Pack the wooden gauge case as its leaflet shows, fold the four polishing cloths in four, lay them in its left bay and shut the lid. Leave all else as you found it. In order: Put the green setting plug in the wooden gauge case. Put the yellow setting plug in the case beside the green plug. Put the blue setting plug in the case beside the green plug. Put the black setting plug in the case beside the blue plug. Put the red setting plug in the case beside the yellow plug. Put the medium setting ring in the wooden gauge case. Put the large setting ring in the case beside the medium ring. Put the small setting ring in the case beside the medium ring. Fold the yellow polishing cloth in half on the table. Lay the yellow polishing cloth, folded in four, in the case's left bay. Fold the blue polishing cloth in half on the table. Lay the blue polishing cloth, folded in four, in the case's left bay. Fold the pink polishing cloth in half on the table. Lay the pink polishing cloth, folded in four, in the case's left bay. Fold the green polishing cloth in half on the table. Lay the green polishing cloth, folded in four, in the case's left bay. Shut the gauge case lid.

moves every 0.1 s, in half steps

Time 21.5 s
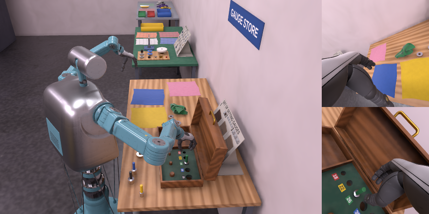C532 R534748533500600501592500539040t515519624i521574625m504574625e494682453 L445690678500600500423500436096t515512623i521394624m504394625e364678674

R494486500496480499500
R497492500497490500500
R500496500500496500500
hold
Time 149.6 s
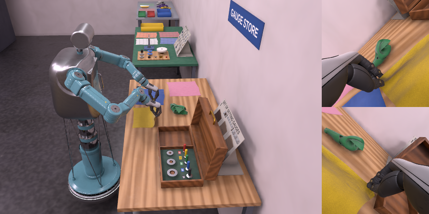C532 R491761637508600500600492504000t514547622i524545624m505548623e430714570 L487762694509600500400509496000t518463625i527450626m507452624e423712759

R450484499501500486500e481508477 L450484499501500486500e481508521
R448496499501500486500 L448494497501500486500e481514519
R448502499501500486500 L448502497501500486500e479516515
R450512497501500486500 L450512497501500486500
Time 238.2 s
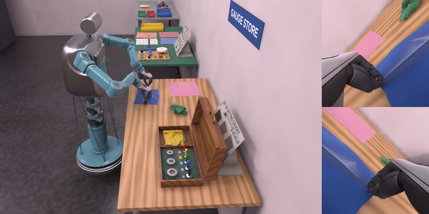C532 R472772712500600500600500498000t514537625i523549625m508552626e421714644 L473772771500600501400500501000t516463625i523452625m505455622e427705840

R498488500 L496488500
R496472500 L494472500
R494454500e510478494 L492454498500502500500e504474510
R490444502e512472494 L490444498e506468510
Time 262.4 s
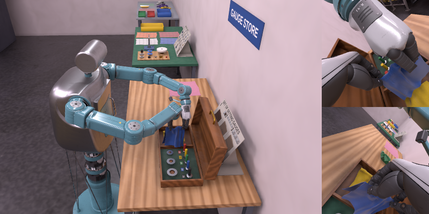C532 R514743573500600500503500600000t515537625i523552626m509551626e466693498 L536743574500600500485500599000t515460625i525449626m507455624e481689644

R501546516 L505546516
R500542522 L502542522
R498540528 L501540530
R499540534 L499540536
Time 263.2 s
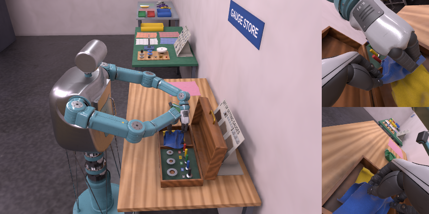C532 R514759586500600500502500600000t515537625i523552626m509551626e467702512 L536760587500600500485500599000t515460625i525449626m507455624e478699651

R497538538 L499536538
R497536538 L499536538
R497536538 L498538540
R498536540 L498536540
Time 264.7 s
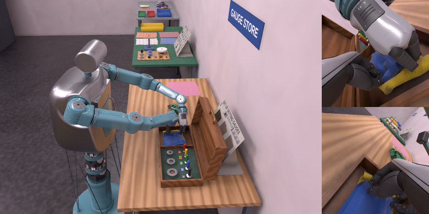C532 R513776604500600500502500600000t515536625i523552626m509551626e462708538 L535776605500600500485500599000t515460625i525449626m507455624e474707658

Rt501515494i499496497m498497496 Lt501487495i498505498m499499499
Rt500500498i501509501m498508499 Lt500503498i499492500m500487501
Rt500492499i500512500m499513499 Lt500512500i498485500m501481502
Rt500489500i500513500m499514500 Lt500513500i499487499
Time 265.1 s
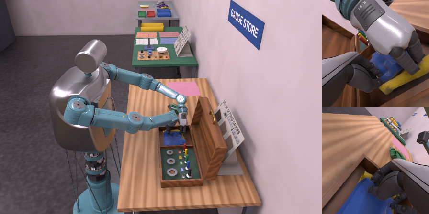C532 R513776604500600500502500600002t515538624i524556626m507555625e462708538 L535776605500600500485500599000t515460624i525447626m506449624e474707658

Ri500507499m499509500 Li499487499m500489501
Rt500496500 Lt500504500i500496500
Lm500498500
hold
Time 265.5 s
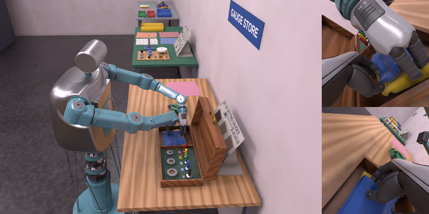C532 R513776604500600500502500600023t515528624i524566625m506566625e462708538 L535776605500600500485500599023t515472624i524434626m507435625e474707658

hold
Rm500499500
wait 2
R502486500 L500488500
R502470500 L500476500
R502454498 L500462502
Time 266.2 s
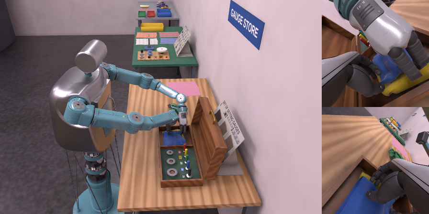C532 R513773604500600500502500600022t515528624i524566625m506565625e463707536 L535773605500600500485500599022t515472624i524434626m507434625e474706659

R499448494t500496500i500503500m500504500 L498454504t500502500i500498500m500497500e500472526
R501448484500510500500t500491500i500509500m500509500 L497452508500496500500t500508500i500492500m500492500
R500454474500520500500e518474428 L493454513498490500500i500491500m500492500
R498462460500528500500 L490460519498482500500t500507500m500494500
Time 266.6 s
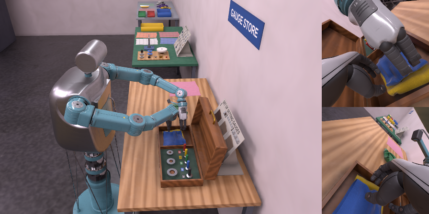C532 R514762601500600500509500600036t515521624i524572625m506572625e467702525 L535764607500600500481500598034t515478624i524428626m507428625e473701666

R496466454500532500500 L488462525500474500500i500497500
R496468450500534500500 L486464527500472500500
R498470450500534502500 L485466529500472500500
R498470450500534502500 L483468530500472500500
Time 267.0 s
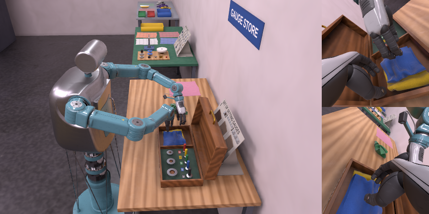C532 R513756591501600499532500595040t515519624i524575625m506574625e468697509 L532756612500600500463500593040t515481624i524426626m507426625e469696678

R498470450502534500500 L485468529500470500500
R496470450502534500500 L485468529498470500500
R498470452500534502500e492470451 L485468529498472500500e477472538
R499478464500526502500 L488478523500480502500
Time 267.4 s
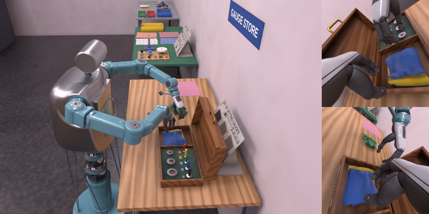C532 R512749580501600500555499584040t515519624i524575625m506574625e466692496 L528749618501600500444501583040t515481624i524426626m507426625e464690687

R500486476500516500500 L493486515500488502500
R499494488498508500500 L499494506500494500500
hold
hold
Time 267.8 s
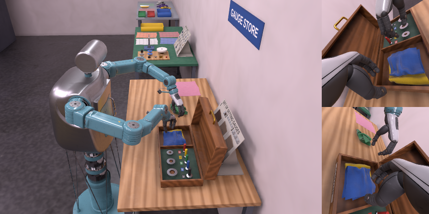C532 R512747577501600500561500579040t515519624i524575625m506574625e465690493 L528747620501600500439501580040t515481624i524426626m507426625e462689689

L500500500
hold
B500502500
B500506500
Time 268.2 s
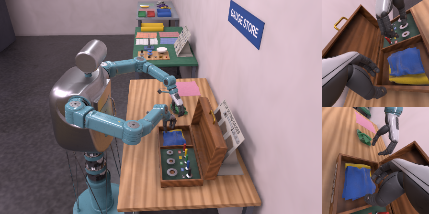C532 R512747578501600500561500579040t515519624i524575625m506574625e466690494 L528747621501600500439501580040t515481624i524426626m507426625e462689689

B499511501
B499518502
B498524503
B498530503
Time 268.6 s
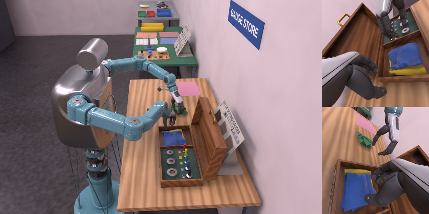C532 R512747587501600500560500580040t515519624i524575625m506574625e466690502 L527747630501600500439501579040t515481624i524426626m507426625e462689697

B498535503
B498540503
B497545504
B497550505
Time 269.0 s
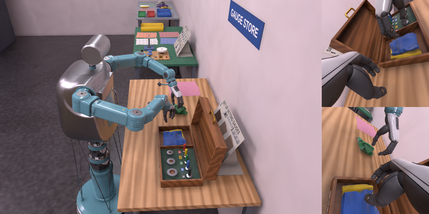C532 R513747607501600500560500580040t515519624i524575625m506574625e468690520 L528747650501600500438501579040t515481624i524426626m507426625e461689715

B497554505
B496558506
B496561506
B496564506
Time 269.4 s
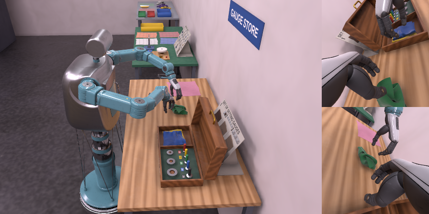C532 R513747636501600500558500581040t515519624i524575625m506574625e469690547 L527747679501600500437501577040t515481624i524426626m507426625e459689742

B496567506
B496569506
B496570507
B495571507
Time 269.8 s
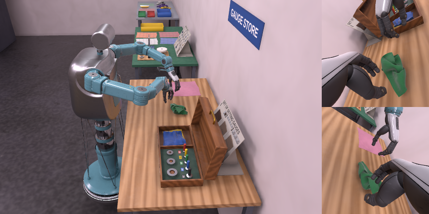C532 R513747669501600500556500583040t515519624i524575625m506574625e471690579 L526747713501600500435501576040t515481624i524426626m507426625e457689774

B495572507
B495572507
B496571507
B496570506
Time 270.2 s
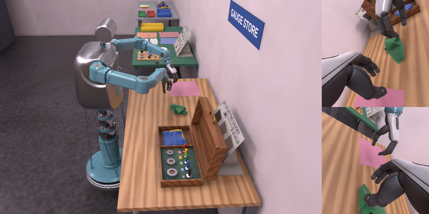C532 R512747704501600499555500584040t515519624i524575625m506574625e472690613 L524747748501600500433501575040t515481624i524426626m507426625e454689807

B496569506
B495567506
B496565506
B496562506
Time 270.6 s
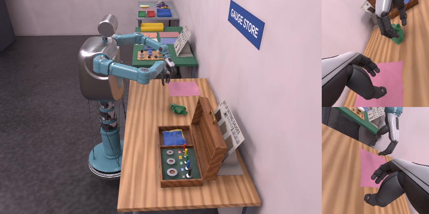C532 R510747732501600499553500585040t515519624i524575625m506574625e472690644 L522747776501600500432501574040t515481624i524426626m507426625e450689838

B496558506
B497553505
B497549505
L500500498 B497545504
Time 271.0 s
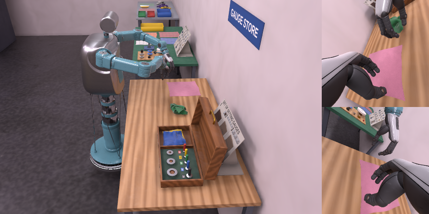C532 R508747761501600499552500586040t515519624i524575625m506574625e472690670 L519747805501600500431501572040t515481624i524426626m507426625e447689863

B497541504
B498535503
B499529503
B499524502
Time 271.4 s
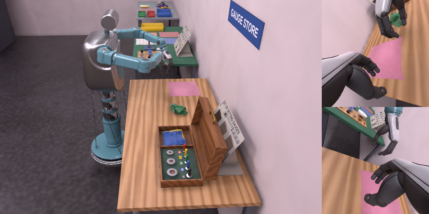C532 R507747775501600499551500586040t515519624i524575625m506574625e471690687 L517747820501600500430501572040t515481624i524426626m507426625e444689880

B499518502
B499512501
B499506501
hold
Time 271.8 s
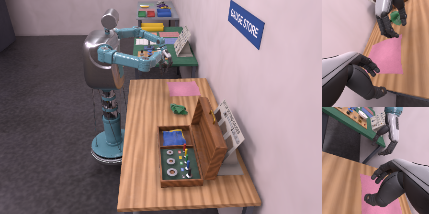C532 R507747782501600499551500586040t515519624i524575625m506574625e471690693 L516748826501600500430501571040t515481624i524426626m507426625e443689886

hold
hold
hold
hold
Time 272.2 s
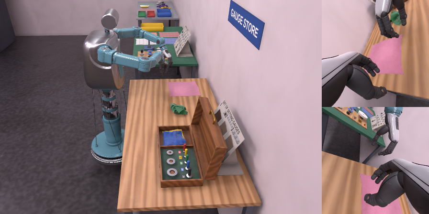C532 R507747781501600500551500586040t515519624i524575625m506574625e471690693 L517748826501600500430501571040t515481624i524426626m507426625e443689886

R500506500e498526500 L500506500e498522500
R500522500e494568500 L500522498e496560498
R500540500e492600500 L500542500e494590496
R502550500e492610504 L502550502e494598496
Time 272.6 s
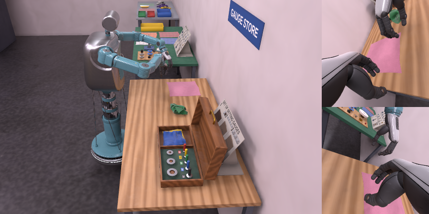C532 R507753781500600500551500586040t515519624i524575625m506574625e470702693 L517754826501600500430501571040t515481624i524426626m507426625e442699886

R500548500e492606506 L500548502e496596494
R500538500e494594508 L500538500e496586494
R500522500e494576510 L500522500e498568494
R500506500e494546510 L500506500e498542492
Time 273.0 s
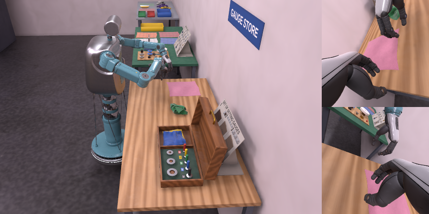C532 R507760781500600500551500586040t515519624i524575625m506574625e468722694 L517760826501600500430501571040t515481624i524426626m507426625e442717885

Re494516506
hold
hold
hold
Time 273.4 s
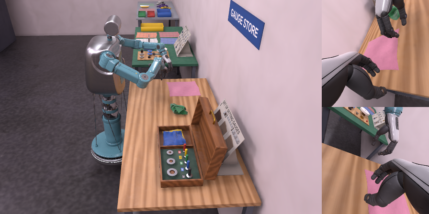C532 R507760781501600500551500586040t515519624i524575625m506574625e467724695 L517760826501600500430501571040t515481624i524426626m507426625e441719884

R512504490500508500500 L508504494500494500500
R527506481500516500500 L519506487500486500500
R543510470500526500500 L531508481500476500500
R555512464500530500500 L539510477500470500500
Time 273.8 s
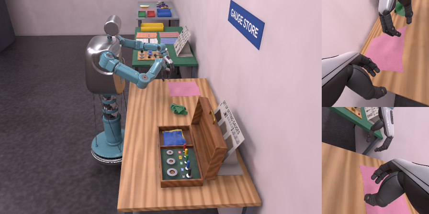C532 R513761777500600499562500579040t515519624i524575625m506574625e467724694 L521761823500600500422500562040t515481624i524426626m507426625e444720881

R560512460500534500500 L541512476500470500500
R560512458500534500500 L541512476500470500500
R560514458500534500500 L541514476500468500500
R560514458500534500500 L541512476500468500500
